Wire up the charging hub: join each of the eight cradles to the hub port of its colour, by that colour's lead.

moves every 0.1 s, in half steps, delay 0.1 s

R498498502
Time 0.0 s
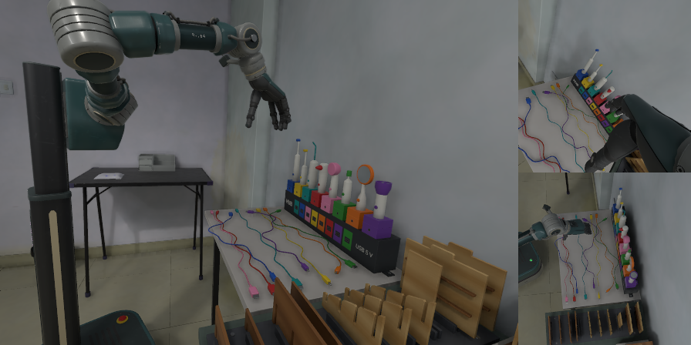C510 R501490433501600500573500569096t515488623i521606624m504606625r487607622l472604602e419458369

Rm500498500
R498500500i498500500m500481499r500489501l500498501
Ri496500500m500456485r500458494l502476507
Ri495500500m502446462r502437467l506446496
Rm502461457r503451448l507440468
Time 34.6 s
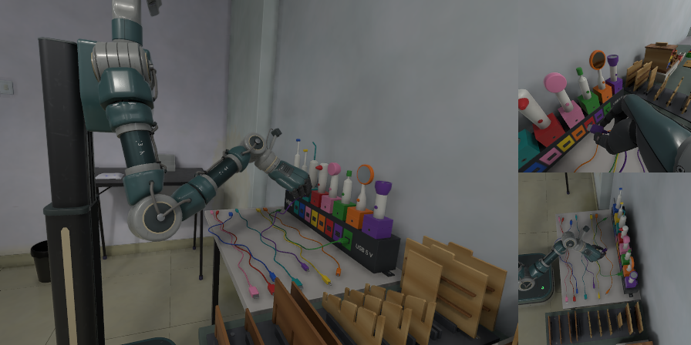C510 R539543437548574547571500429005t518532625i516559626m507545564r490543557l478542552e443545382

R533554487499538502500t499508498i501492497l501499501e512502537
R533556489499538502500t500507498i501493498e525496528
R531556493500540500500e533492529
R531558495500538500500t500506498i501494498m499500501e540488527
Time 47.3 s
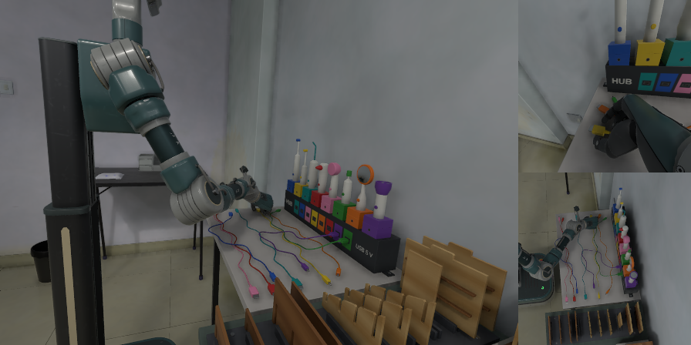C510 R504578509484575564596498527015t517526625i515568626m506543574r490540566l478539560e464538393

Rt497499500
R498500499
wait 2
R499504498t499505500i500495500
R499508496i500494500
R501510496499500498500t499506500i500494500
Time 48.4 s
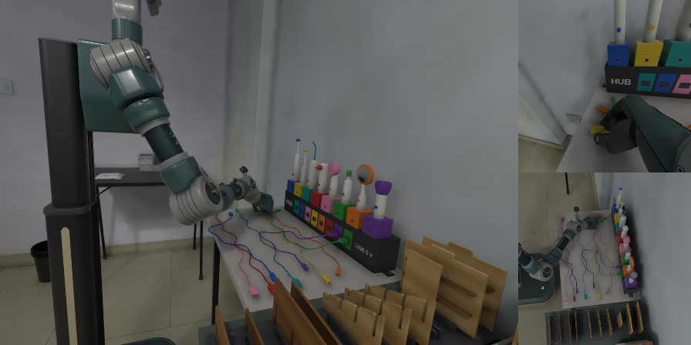C510 R505578509485575564596496527006t518531625i516561626m506543574r490540566l478539560e463538392

Rt498507497i501492497m500500499r500500499l500500499
Rt499511496i502488496m500500497r500500497l501500497
R496506499t499514496i502487496
R497490497m500500497r500500497l501501497
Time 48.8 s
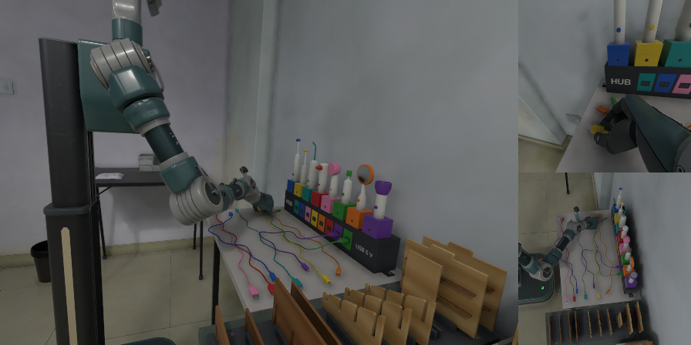C510 R505578509485576564596496527004t518532624i516559626m506543572r490540564l479539558e463538392

R498470493499502502500t499512497m500500497r500500497
R498444493502512501500t499510497i501488496m500500497l500500498
R497430491500524500500t499507498i501492497m500500497r500500497l500500498
R496418486500532500500i501493498m500500497r500501498l500500498e481512509
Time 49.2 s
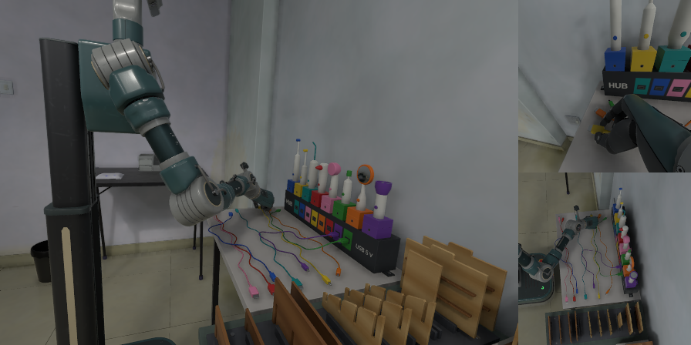C510 R505571507489575565598497520004t517533625i516559626m506544568r490540560l479540555e461539391

R498412485500534500500t500508498i501492498l500501498e485510516
R501410482500536500500t501510497i502491497m500501498r500501499e484508526
R499412481500538500500t501511497i502489496m500501498r499501498l500501499e485508535
R501412477500538500500t501512497i502488496m500501498l500501499e490504539
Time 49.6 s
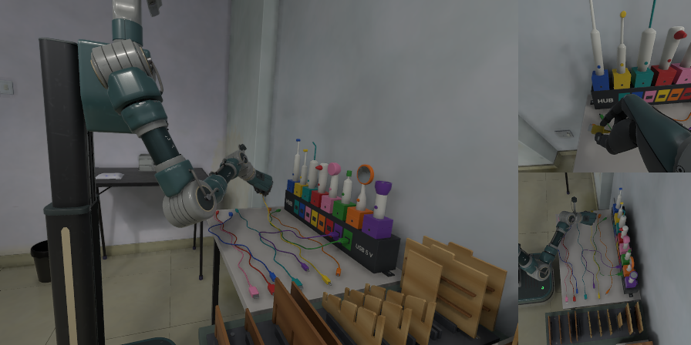C510 R506552503505575566600498494004t516532625i516559626m507544565r490541558l479541553e458541396

R504414474500538500500t501513496m500500498r500501498l500501498e496502543
R508420465500538500500i502488496r500501499e501498540
R512432453500536500500m500500499r500501499e503498530
R520460439500536500500i502487496r500501499e498500508
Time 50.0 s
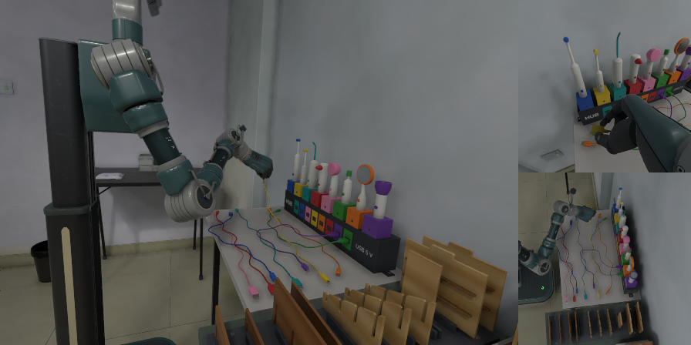C510 R508536497521575563595498470004t516533625i516560626m507545563r490542556l478542551e457541402

R526490428498538499500e493504489
R533508424498538499500e489506480
R539514426500538500500e492506479
R544518430500538500500t502510497i501489496e494504484
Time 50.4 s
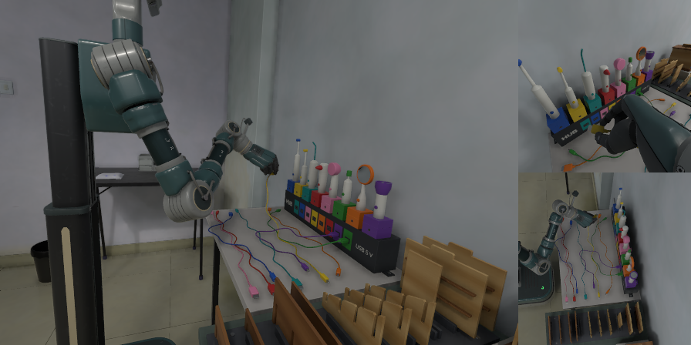C510 R514532481537575555584499445004t516533624i516560626m507545563r490543556l478542551e456542401

R546524437500536500500t502507498i501492497e497502489
R548540452500536500500t501506498i501494498m500500501r500500502l501499501e496502499
R550556467500538500500m500499502l501499502e494502513
R546566480500538500500m500499503r500499503e494502525
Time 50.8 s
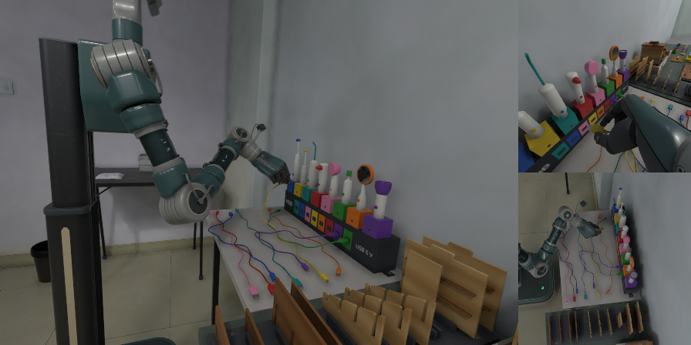C510 R525538467550575543566499425005t518532625i516560626m507545563r490543556l478541551e455542398

R543570490500536500500i501493498l500500502e498498535
R541574496500536500500t500508498i501492498l500500501e501496544
R539576497500536500500t500509498i501491498m500501499r500500499e503492551
R534568500500532500500t500510497i501489497m500501498r499501498l500501499e508488550
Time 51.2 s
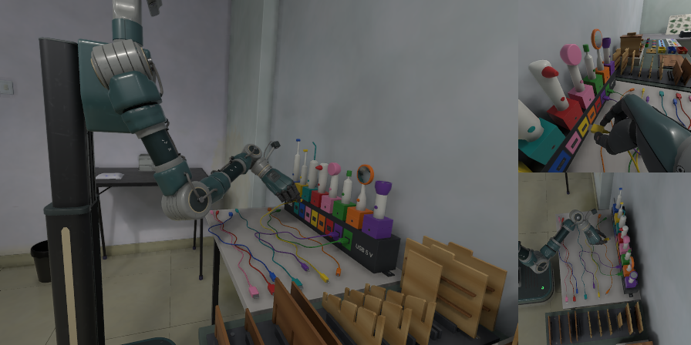C510 R537556463561575526539500408004t518533624i516560626m507544566r490542559l478541553e454542408

R527556502500526500500t500511497i502488496m500501498l500501498e511486545
R518540501500516500500t500512496i502487495m500500498r500501498
R510526501t500511497i502489496
R504512501t499509497i501491497
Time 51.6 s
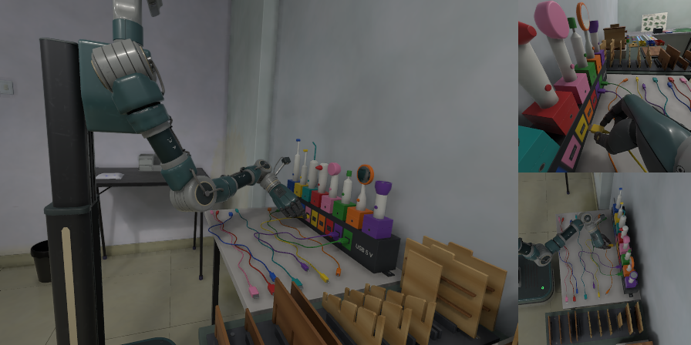C510 R543567463564575516524500403004t518533624i516559626m507545563r490543557l478542552e456540415

Rt499506499i501494499
Rm500500502r500499501l501499501
Rm500500503r500499502l501499502
Rt500508498i501492497
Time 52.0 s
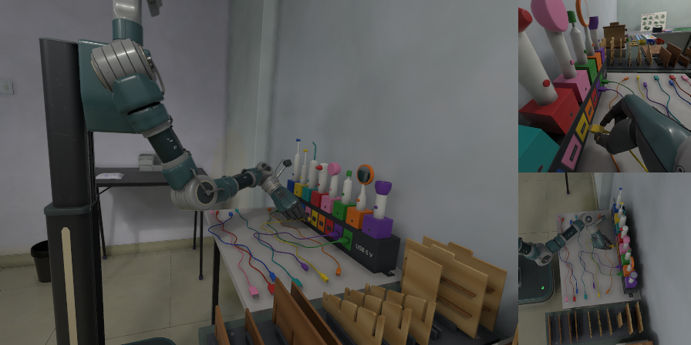C510 R543568463564575516524500403005t517532625i516560626m507545563r490543557l478541552e456540415

R503500503498496499500t500509497i501490496
R507502504498492501500t500510497m500500499r500501499l500501499
R509500505m500500498
R509498505r499501498
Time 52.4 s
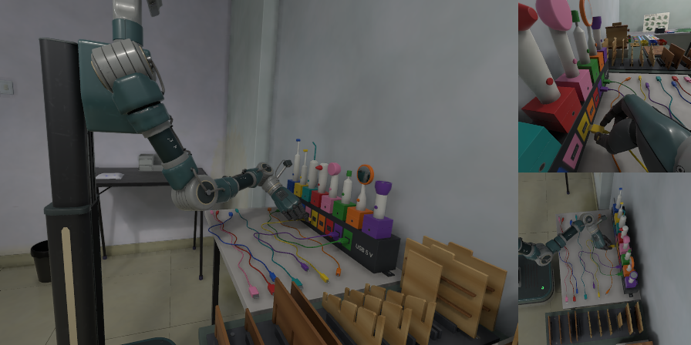C510 R545569463563576517527500404004t518532625i516559625m507545565r490542558l478541553e457539415

R508498507m500500498l500500499
R507498504
R503498503
Rt501512497i502489497
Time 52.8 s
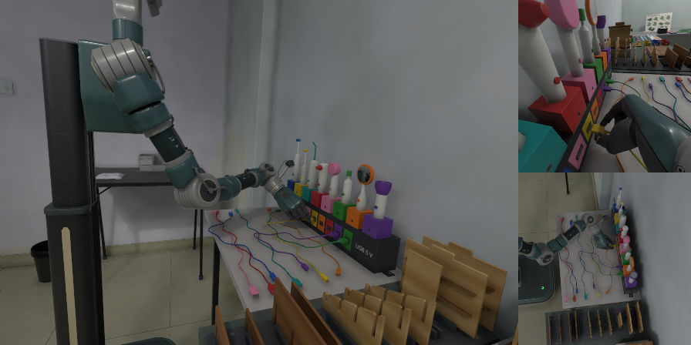C510 R546569464563576517527499404004t517532625i516559625m507545563r489543556l478542551e458538416

R501500502t502514496i502487496
Rt502515495i502485495
Rt502516495i503483494
R501498502t503521492i504478491
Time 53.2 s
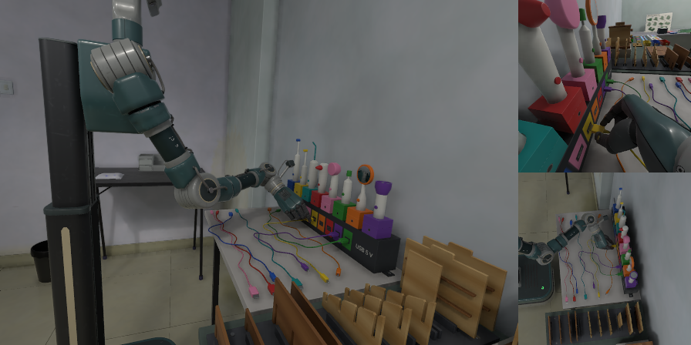C510 R547569464563576517527499404004t517533624i516560626m507545563r489543556l478542551e458538416

R503498503t504528488i506471486e510494501
R507498506500502500500t504529488e518490501
R508498509500504500500i506470486e521488506
R510498509500504500500e519488508
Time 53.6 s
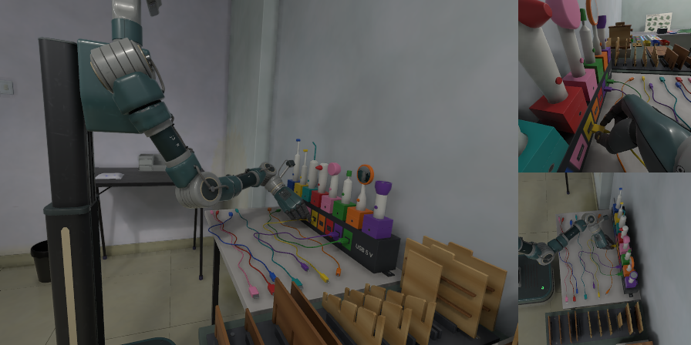C510 R547569465563576517527499404003t517534624i516559626m507545563r489543556l478542551e459537416

Re513490506
R507498504501500498500
R507500504
hold
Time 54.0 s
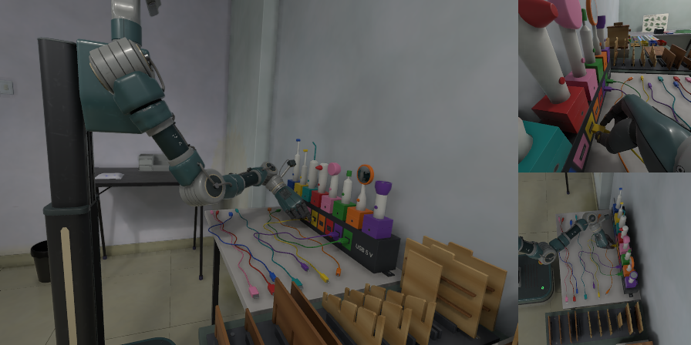C510 R547569465563576515524499403002t517534624i516559626m507545563r489543556l478542551e461536416

hold
R511500505501502498500
R514500508
R516498509501502498500
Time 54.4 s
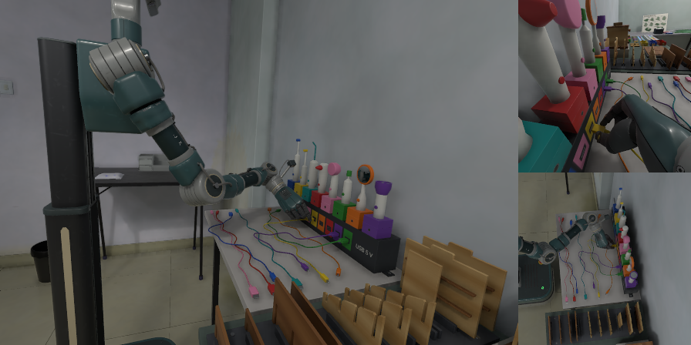C510 R547569465563576515524499403002t516534624i516560626m507545563r489543556l478542551e462536417

R519500512501502498500e520484510
R517502513500504500500t503528487e524480511
R519500514502504499500e521480515
R515502513502502499500e513488512
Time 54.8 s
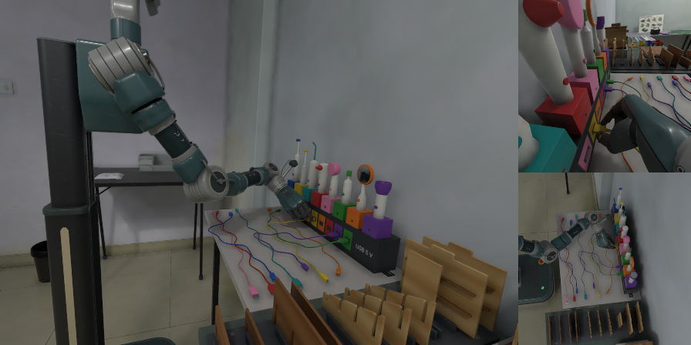C510 R549569466563576513521499402001t514536624i515561626m507545563r489543556l478542551e464534419

R514502510
hold
hold
R504500499t503513496i503482494
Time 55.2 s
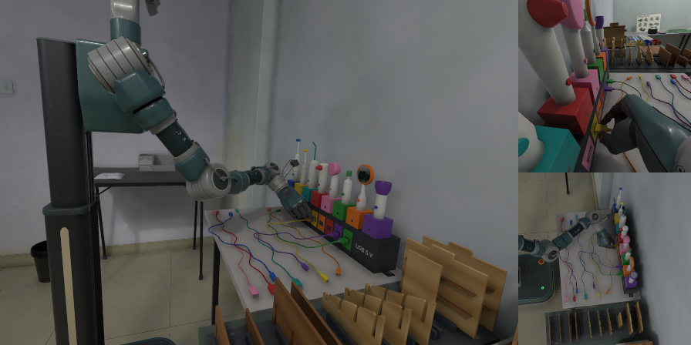C510 R549569466564576512519500402001t511538623i515562626m507545563r489543556l478542551e465533419

R496500493t501500500i500499500
R496500493t500499500i500501500
Ri500502500
Rt500500499i500502499
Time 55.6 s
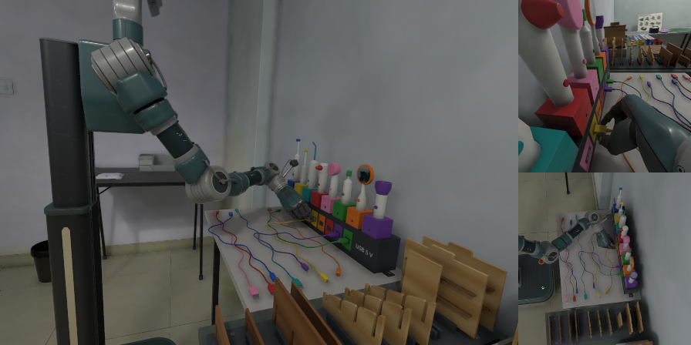C510 R549569466564576513520500402005t512534623i515563627m507545563r489543556l478542551e465534417

Rt500499500i500503500
Rt501492500i499507499m500499504r500499502l500499501
R496498499t503490501i500505500r501497504l501497503
R487488496500498500500t503491501m500498505r500498506l501498505
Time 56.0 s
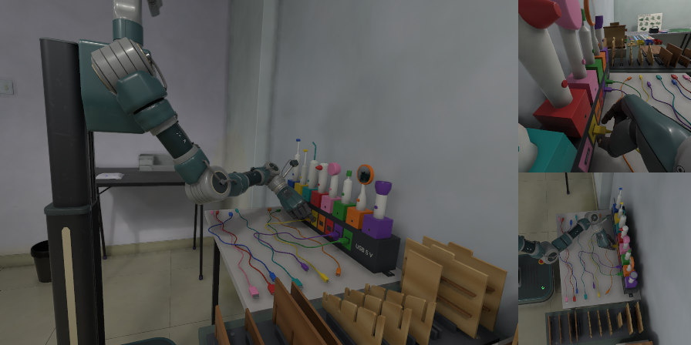C510 R549569465564576513520500402014t513527624i515569626m507544566r490541558l478540553e464534417

R473476494500494500500t502498501i500499500m499500506r500499503l501499503
R459466496498484499500m499500506r500500502l500500502
R450460500498474499500m500501504r500500502l500500502
R441460509500468500500m500500502
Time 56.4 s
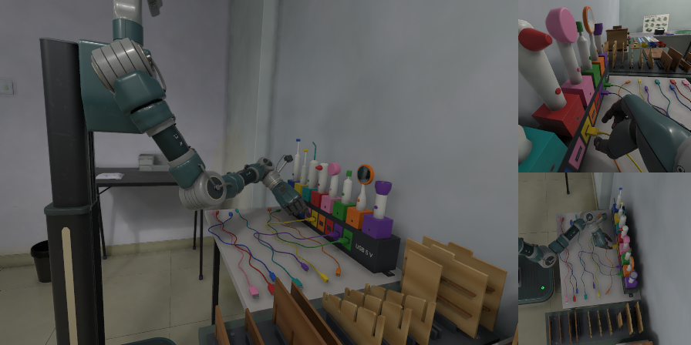C510 R541562464562576520531499405016t515525625i515569626m506543572r490540562l478539557e461538409

R435464522501464498500m500500502r500500502l501500502e485514452
R435476541499462498500r500500502l501500502e490508466
R442488554498462499500r500500502e491506481
R448496562500462500500e493504494
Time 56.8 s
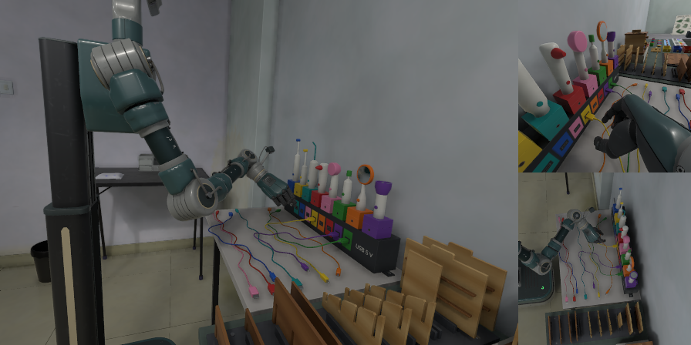C510 R528556472555576536556499417016t515525625i515569626m506543574r490540565l479539559e458541401

R453498565500462500500r500500501e497502497
R458500569500462500500e501500504
R465500573501464498500e505496510
R473500575501464498500e512494514
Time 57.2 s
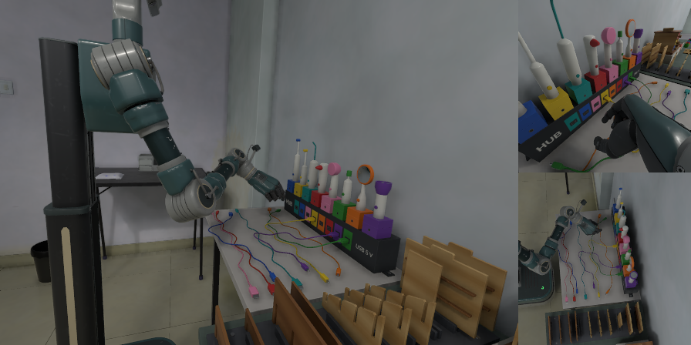C510 R520556485545576548574498433016t515525625i515569626m506543574r490540566l479539559e457541401

R479502577500462500500e516490517
R485506579500462500500e518488518
R490512576500462500500e520486518
R494534567500462500500e517488512
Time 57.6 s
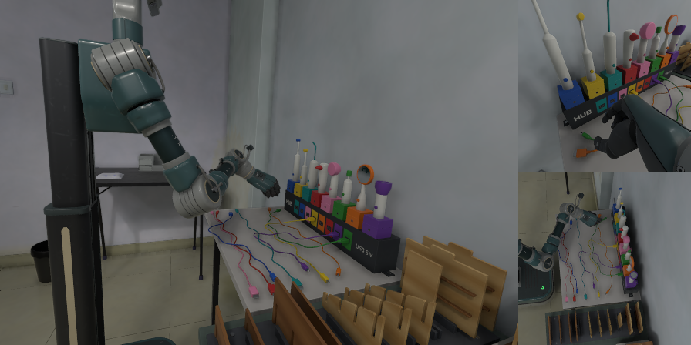C510 R515558505528576559591498460016t515525625i515569626m506543574r490540566l479539559e461538406

R500550554501462498500e518490503
R504558535501466498500e515492492
R506554516500474500500e514494489
R505544506500484500500
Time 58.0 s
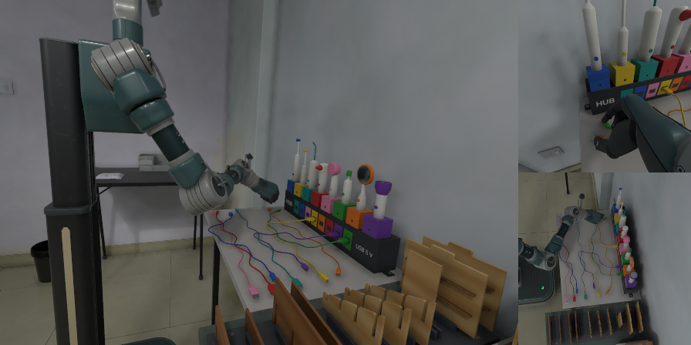C510 R515568514515576564598497481016t515525625i515569626m506543574r490540566l479539559e464537406

R501530502
R499516502
hold
hold
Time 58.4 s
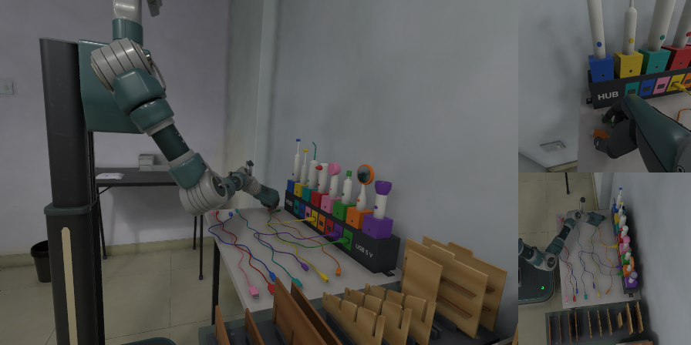C510 R516574514512576564599497486016t515525625i515569626m506543574r490540566l479539559e464537406

hold
R498502499
R498506501501500502500
R498510501
R498510501
R498512499
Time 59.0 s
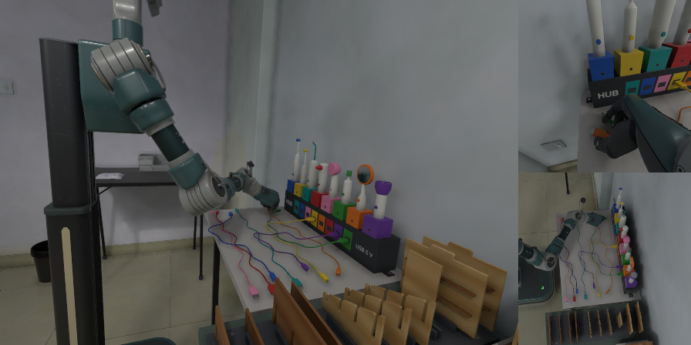C510 R516575514511575565599498486016t515525625i515569626m506543574r490540566l479539559e464537406

R498510501
R498510501
R498508501
R498508499
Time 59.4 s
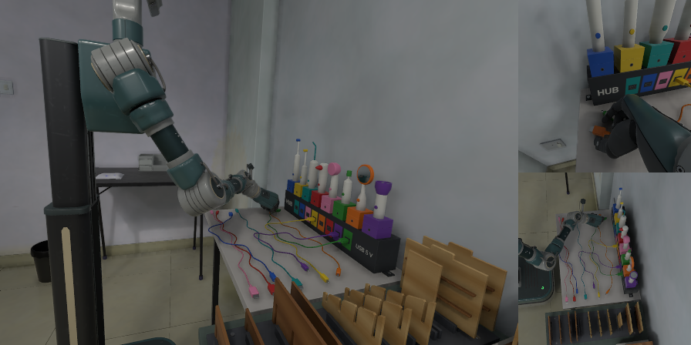C510 R516578514511575565599498486016t515525625i515569626m506543574r490540566l479539559e463537406

R498508499
R498500501
R498498501
hold
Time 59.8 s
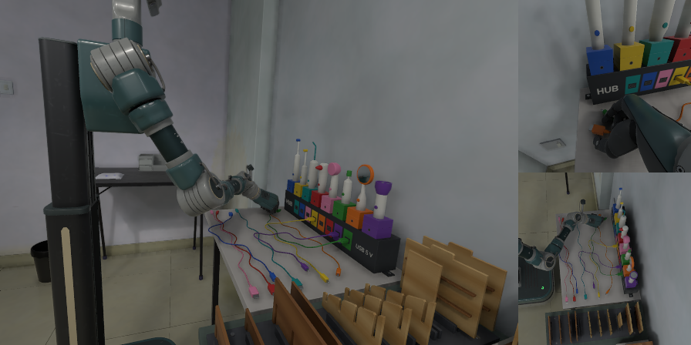C510 R516578514511575565599498486015t516526624i515569626m506543574r490540566l479539559e463537406

hold
Rt499500500
hold
R498500499t499502500i500496500
R499504498501502498500t500505500i501493500
R499508496t500505500i501493500
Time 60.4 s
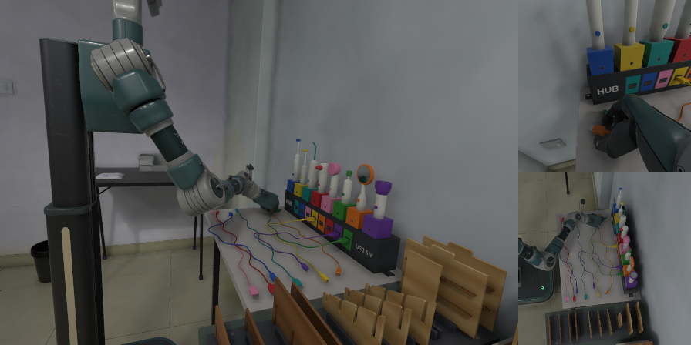C510 R516578514511575565599498486013t515526625i515567626m506543574r490540566l479539559e462538406

R499508496t499505500i500493500
R501506498498500499500t498505500i500493500
Rt498505500i501493500
Rt498503499i501496499
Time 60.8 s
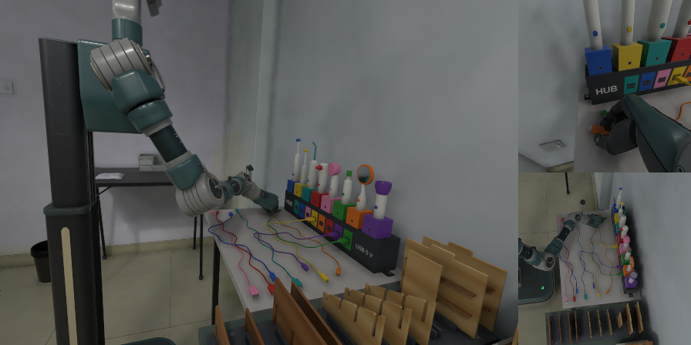C510 R516578514512575565599497485006t517530625i516559627m506543574r490540566l479539559e462538406

Rt498508497i501492497m500500498r500500499l500500499
Rt498512496i501488495m500500497r500500497l500500497
Rt499514496i502488495m500500497l501500497
Rt499512497m500500497r500500497
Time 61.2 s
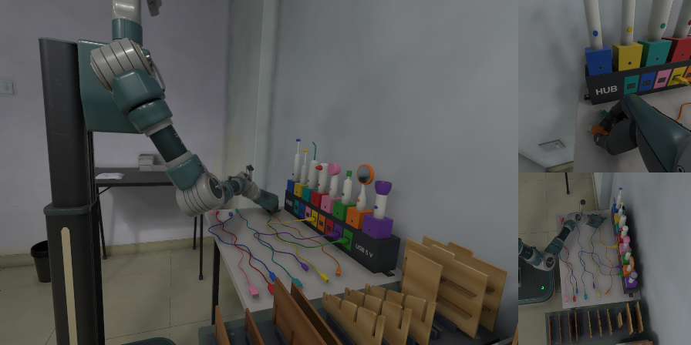C510 R516578514512575565599497485004t517531625i516557626m506543572r490540564l479539557e462538406

R497490495i502489496m500500497r500500497l501501497
R498470493m500500497
R499444489501508496500t499511497i501490497m500500497r500500497l500500498
R498424485505518491500t500507498i501494498m500500497r500501497l500500498e497502495
